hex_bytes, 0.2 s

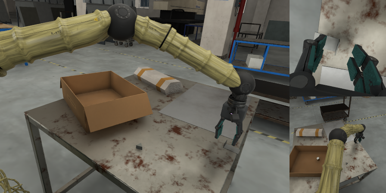R 366 454 641, 0 100 0, -77 0 63, 56. Camera 1304, 2 41 91, 100 -5 0

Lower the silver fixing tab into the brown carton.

7EC7FB8CB7FD7F780A802
